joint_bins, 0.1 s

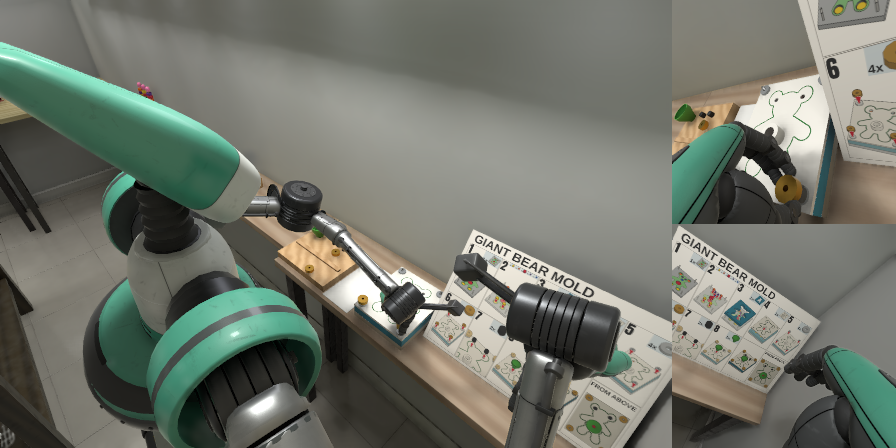R joints 2 66 46 128 78 -106 20, 338 -400 369, 0 0 -100, 100 0 0, 96, tips 15 -12 123, 21 106 124, 4 106 125, -13 107 122, -28 104 102. L joints 76 -4 -98 83 50 -109 136, 414 -80 79, 0 0 -100, -64 -77 0, 20, tips 13 -31 124, 23 -66 125, 6 -66 125, -10 -43 56, -22 -42 51. Torso joints 347. Base. Camera -12 -479 810, 42 68 -60, 83 -55 -3

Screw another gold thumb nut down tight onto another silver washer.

128 128 128 128 128 128 128 255 128 128 128 128 128 128 128 128 128 128 128 128 128 128 128 127 128 127 127 127 129 128 14 128 128 128 128 128 128 128 128 128 128 128 128 128 128 128 128 128 128 128
